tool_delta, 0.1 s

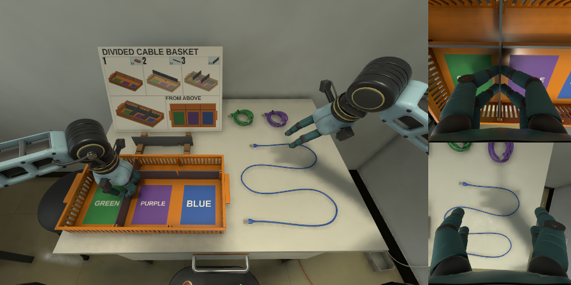R 277 393 338, 4 94 33, 98 -9 16, 112, tips 19 -66 131, 19 66 131, -19 66 131, -19 -66 131. L -253 509 231, -2 100 0, 100 2 -1, 0, tips 19 7 130, 19 -6 131, -19 -6 131, -19 7 130. Base. Head 0 52. Camera 1320, 0 79 62, 100 0 0

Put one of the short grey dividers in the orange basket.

R500500500500500500500t500500500i500500500m500500500r500500500 L500500500500500500505t500505500i500495500m500495500r500505500 B500500500 E500500
